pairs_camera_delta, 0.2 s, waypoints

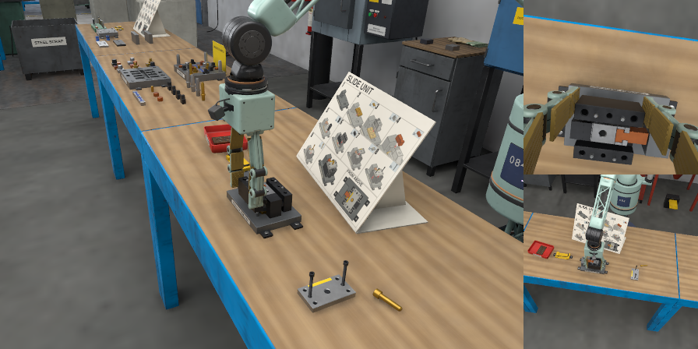R -37 32 996, -2 88 47, -44 -43 79, 95. Camera 580, 1 -88 -47

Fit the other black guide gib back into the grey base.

position x=+0 y=+1 z=+1 grip=-10
